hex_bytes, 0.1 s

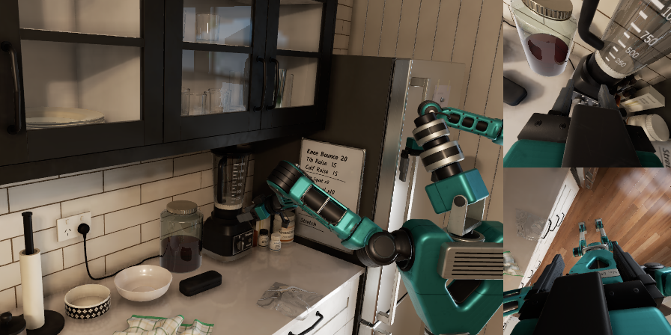R 543 342 1342, 0 100 0, 100 0 9, 94. L 10 572 1548, -70 49 52, 48 -23 85, 48. Camera 781, 1 25 97, 100 -6 0

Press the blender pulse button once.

8008008008008008000006E983C83C7BF7BB8BD7E0
